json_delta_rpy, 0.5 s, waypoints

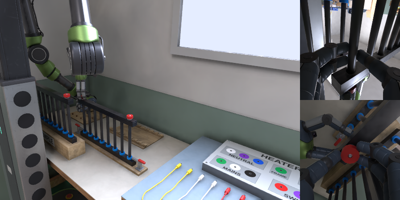R 190 -53 250, 0 0 -100, -69 -73 0, 22, tips 0 -21 145, 12 18 146, -12 16 147. L 192 -48 175, -76 -65 0, 65 -76 0, 8, tips 0 16 146, 12 -9 146, -12 -8 145. Base. Camera -420 -995 619, 73 59 -34, 64 -77 3

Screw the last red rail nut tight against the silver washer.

{"right": {"rotation": {"roll": 0.0, "pitch": -0.1, "yaw": -45.7}, "grip": 0.02, "thumb": {"thumb_x": 0.0, "thumb_y": 21.6, "thumb_z": -8.6}, "index": {"index_x": 0.0, "index_y": -18.0, "index_z": -7.2}, "middle": {"middle_x": 0.0, "middle_y": -16.6, "middle_z": -7.3}}, "left": {"position": {"x": -0.4, "y": -0.2, "z": 0.0}, "rotation": {"roll": 0.5, "pitch": 0.1, "yaw": -0.3}, "grip": 0.00, "thumb": {"thumb_x": 0.0, "thumb_y": -25.8, "thumb_z": -12.9}, "index": {"index_x": 0.0, "index_y": 14.2, "index_z": -6.2}, "middle": {"middle_x": 0.0, "middle_y": 20.4, "middle_z": -10.3}}, "base": {"forward": -0.3, "left": -0.2, "turn_left": 0.0}}
